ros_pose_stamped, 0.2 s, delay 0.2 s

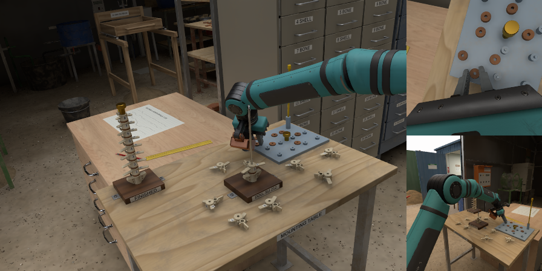R 960 -193 29, 8 -46 -88, -99 -17 0, 22. Camera 338 740 605, 62 -66 -43, -76 -65 -10
pose: {position: {x: 0.9604, y: -0.1928, z: 0.0292}, orientation: {x: 0.742, y: -0.625, z: 0.185, w: 0.156}}
gripper: {position: 0.0217}

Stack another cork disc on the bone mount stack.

pose: {position: {x: 0.9549, y: -0.1661, z: 0.1102}, orientation: {x: 0.746, y: -0.624, z: 0.180, w: 0.145}}
gripper: {position: 0.0195}
